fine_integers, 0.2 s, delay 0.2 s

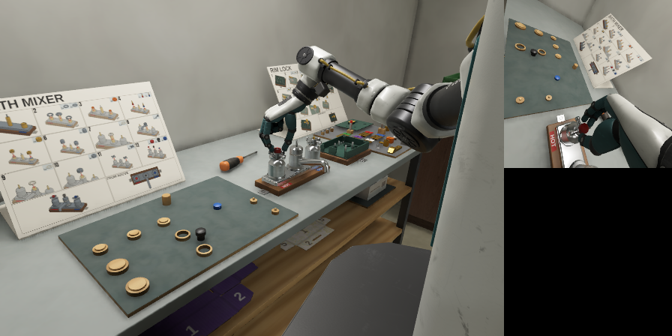R 481 -564 122, 0 -1 -100, 84 55 0, 19, tips 15 30 125, 24 64 125, 7 64 126, -9 39 60, -22 40 54. Base. Camera 79 219 434, 48 -78 -39, -85 -53 2
48090,-56405,12237,14945,27598,-88,1929,1474,2967,12465,2382,6437,12535,658,6356,12558,-937,3943,5967,-2162,3961,5353,0,0,0

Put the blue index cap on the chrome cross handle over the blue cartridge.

48073,-56408,12174,14950,27599,-90,2605,1471,2661,12468,2391,6708,12546,658,6755,12572,-936,3947,6323,-2122,3955,5896,1,-7,-3
